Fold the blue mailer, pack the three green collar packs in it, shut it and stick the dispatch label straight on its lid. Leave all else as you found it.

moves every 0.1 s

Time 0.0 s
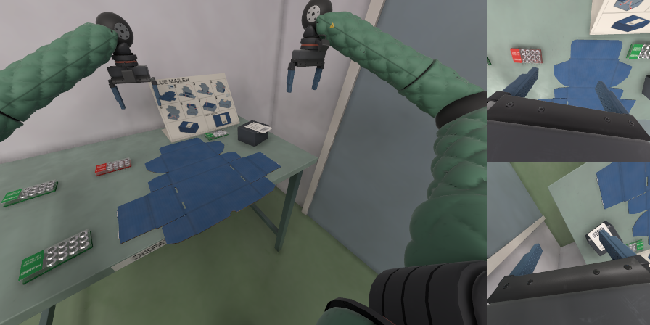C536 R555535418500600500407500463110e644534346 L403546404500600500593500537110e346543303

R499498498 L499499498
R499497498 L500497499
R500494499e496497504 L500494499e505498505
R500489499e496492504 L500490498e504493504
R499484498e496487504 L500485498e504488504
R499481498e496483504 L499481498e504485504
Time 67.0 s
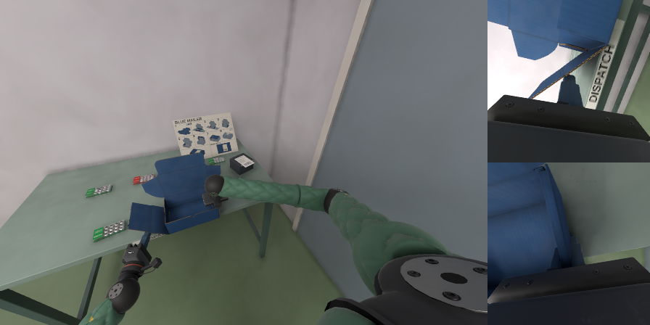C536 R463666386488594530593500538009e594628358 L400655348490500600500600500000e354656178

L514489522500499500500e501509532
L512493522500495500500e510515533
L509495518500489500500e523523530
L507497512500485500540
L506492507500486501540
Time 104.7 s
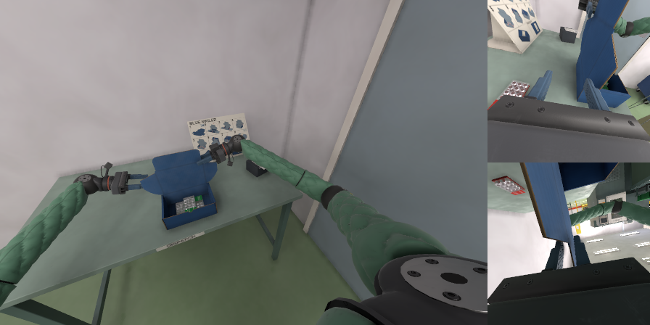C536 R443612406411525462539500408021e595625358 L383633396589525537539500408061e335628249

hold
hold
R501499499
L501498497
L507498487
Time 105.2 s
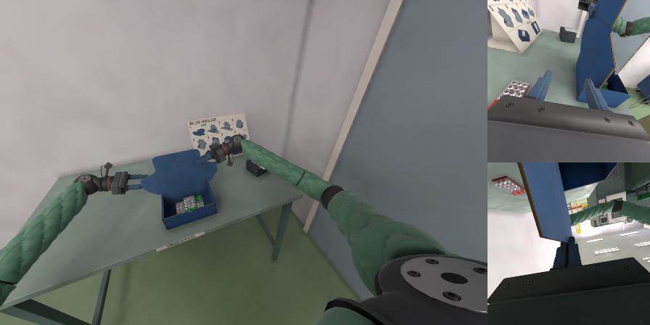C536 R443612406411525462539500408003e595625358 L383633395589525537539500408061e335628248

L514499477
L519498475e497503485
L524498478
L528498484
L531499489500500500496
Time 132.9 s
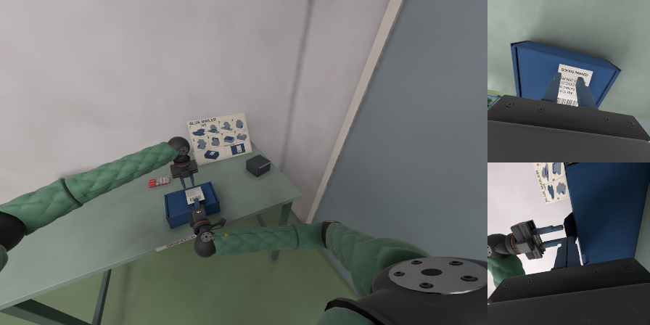C536 R444643375462500593500600500000e589653336 L433641394500600499591500541029e348587299

L512524502
L504513499
R500498498 L499505499
L500505498
R500496499 L500503499
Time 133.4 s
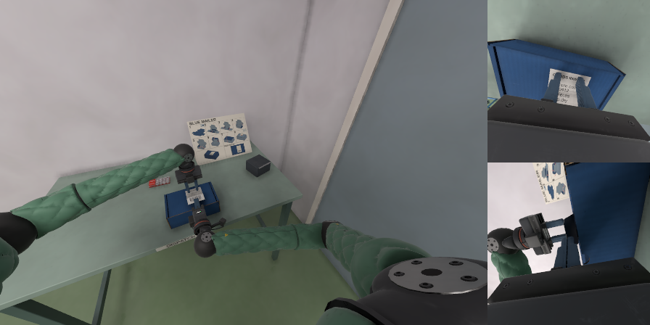C536 R444643375462500593500600500000e589653336 L435648394500600500591500541029e351592300

R500494499500500500514
R500495499500500500512
hold
hold
R500499497
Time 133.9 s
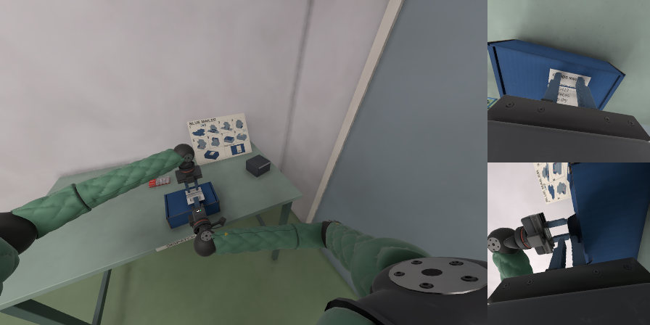C536 R444642375462500593500600500012e589653336 L435648395500600500591500541029e351592300

R504498490e501499500
R509498480e505501497
R513498470e509504492
R515502466500500500488e510507488
R509515479e507506489
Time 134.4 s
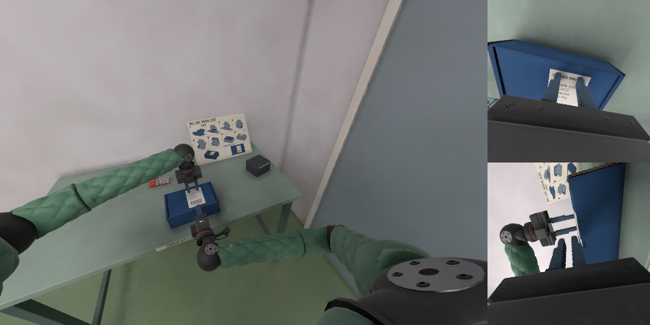C536 R449643363462500592500600500004e593655332 L435648395500600500591500541029e350592301

R501527496e502505492
R496522507e498502498
R495512508
R496506508
R496502508
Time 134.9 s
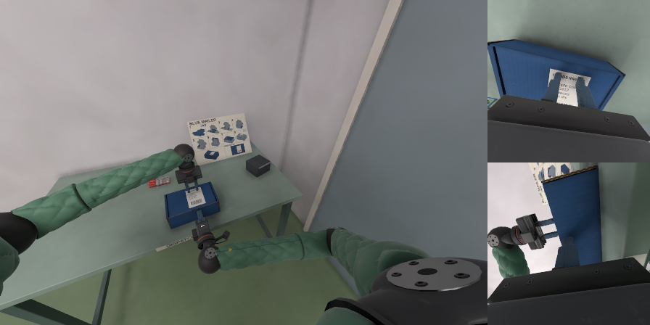C536 R448653367462500593500600500000e593656330 L435648395500600500591500541029e351592301

hold
R499499501
R500499499
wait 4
R499499498
hold
hold
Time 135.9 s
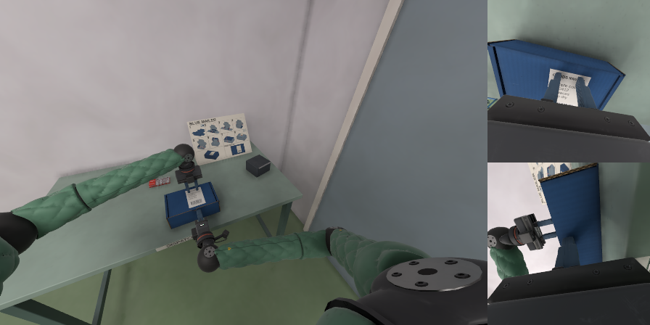C536 R447653367462500592500600500000e592656331 L435648395500600500591500541029e351592301

hold
L500500497
L502501494
L503501491
L505501488
L505500487
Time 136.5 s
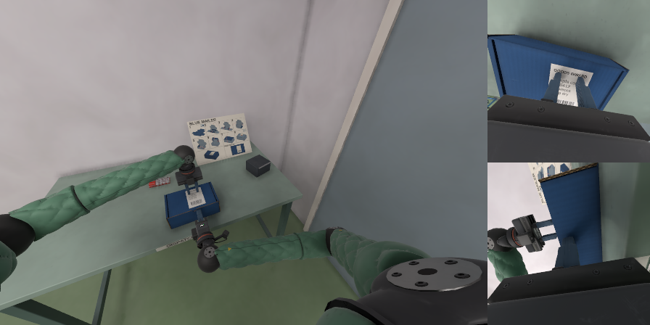C536 R447653367462500592500600500000e593656330 L436648391500600500591500541030e350593299

L506500487
L506501487
L506501487
L506500487
L506500487
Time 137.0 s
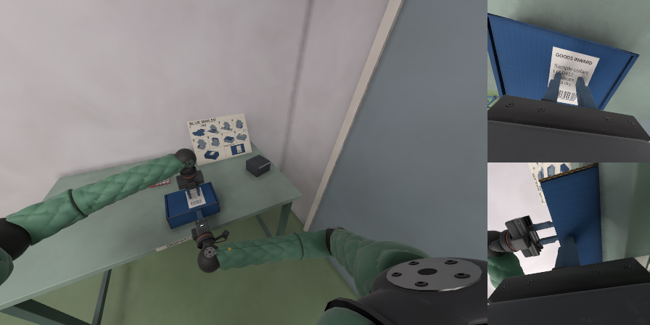C536 R447653367462500592500600500000e593656331 L439648385500600500591500541029e348594298

L505500487
L505500487
L505501487
L505501487
L505500486
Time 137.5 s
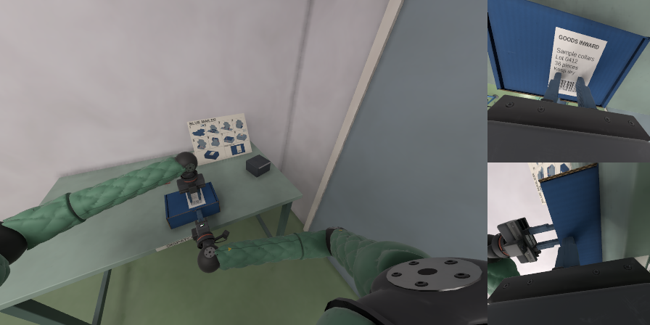C536 R447653367462500592500600500000e593656330 L441648379500600501591500541029e347595296

L506500486
L506500487
L506500487
L504500490
hold
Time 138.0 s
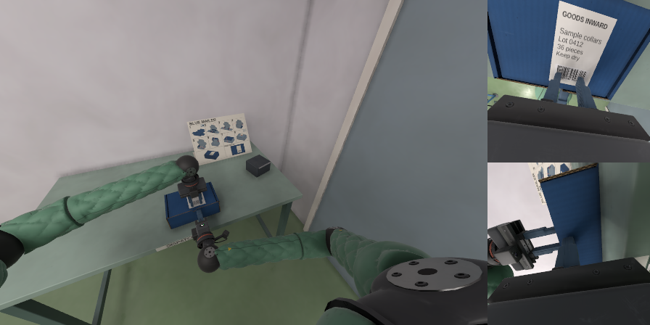C536 R447653367462500592500600500000e593656331 L444649374500600500591500541029e346597294

hold
hold
L499489498
R500499498 L497478497500500500540
R506498489 L489468496500500500540
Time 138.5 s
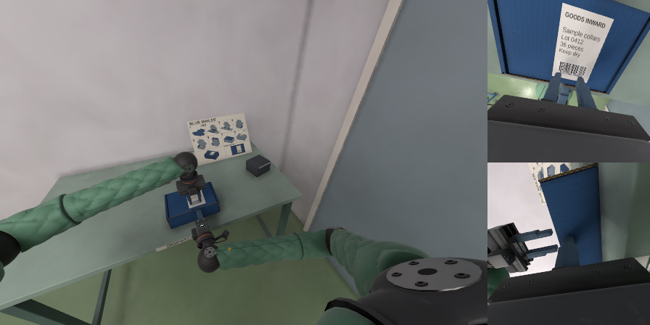C536 R447653367462500592500600500000e593656330 L443643373500600500591500541040e346595294

R515496480500500500540e511500495 L480464494500500500540
R527491481500500500540e524493496 L475460492500500500540
R537485489500500500540e534485498 L475460491500500500540
R543481496501500501540e541479500 L475462491
R547480499501500501540e544475500 L476463492
